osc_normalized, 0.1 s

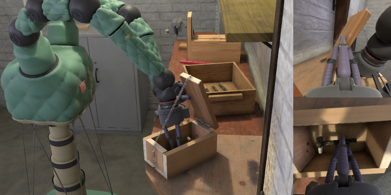R 642 -353 51, 21 -23 -95, -28 -95 17, 18. L 685 -259 214, 58 -75 31, -75 -35 56, 30. Camera 792 -1398 762, -21 87 -44, 98 21 -5

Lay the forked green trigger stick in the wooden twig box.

[-0.057, 0.018, 0.120, -0.002, -0.021, -0.044, 1.00, 0.000, 0.000, 0.000, 0.000, 0.000, 0.000, 0.99]
